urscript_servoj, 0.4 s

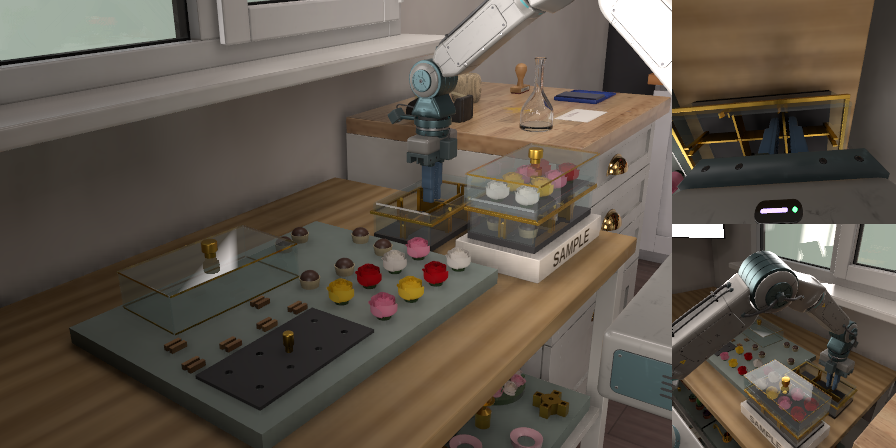R joints 29 47 20 85 -19 51 -4, 626 -161 53, 0 0 -100, 1 -100 0, 14. Torso joints 425. Base. Camera -43 949 480, 59 -72 -35, -78 -62 -4
servoj([0.5058, 0.8249, 0.3530, 1.4813, -0.3258, 0.8951, -0.0664])
rq_move(223)
set_torso([0.425])
set_base([0.000, 0.000, 0.0000])

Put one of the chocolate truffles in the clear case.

servoj([0.4821, 0.7061, 0.3651, 1.4196, -0.2634, 1.0629, -0.0218])
rq_move(156)
set_base([0.000, 0.000, 0.0004])
